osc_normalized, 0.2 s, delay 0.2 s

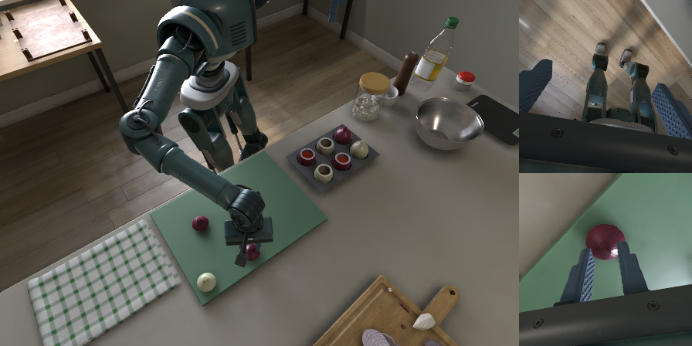R 400 -594 965, 0 2 -100, -88 -47 -1, 26. L 380 163 1230, 0 0 -100, 0 -100 0, 110. Base. Camera 556 -894 1748, -23 54 -81, 92 39 0

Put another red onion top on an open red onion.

[0.000, 0.000, 0.000, 0.000, 0.000, 0.000, 0.52, 0.000, 0.000, 0.000, 0.000, 0.000, 0.000, -1.00, 0.000, 0.000, 0.000]
